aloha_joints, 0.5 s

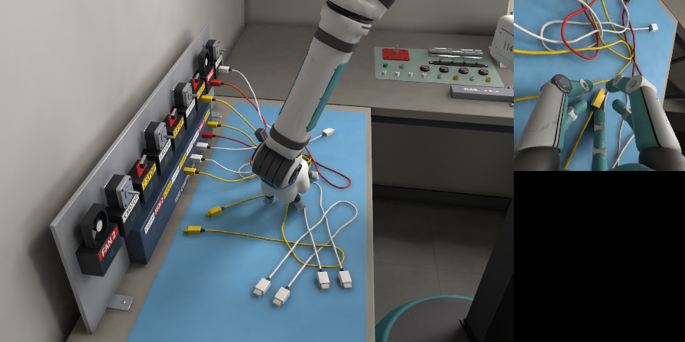R joints -4 73 85 130 -56 83, 542 -126 29, -23 -66 -72, -82 53 -22, 42, tips 0 -29 147, 28 -9 146, 17 24 147, -17 23 147, -27 -9 147. Torso joints 896. Camera 723 708 688, -10 -80 -59, -99 14 -1
[-0.071, 1.267, 1.479, 2.266, -0.981, 1.450, 0.27, 0.000, -0.029, 0.147, 0.028, -0.009, 0.146, 0.017, 0.024, 0.147, -0.017, 0.023, 0.147, -0.027, -0.009, 0.147, 0.896]

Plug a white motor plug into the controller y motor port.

[-0.063, 1.274, 1.493, 2.251, -0.965, 1.466, 0.15, 0.000, -0.018, 0.147, 0.018, -0.006, 0.146, 0.011, 0.015, 0.147, -0.010, 0.015, 0.147, -0.017, -0.006, 0.147, 0.896]
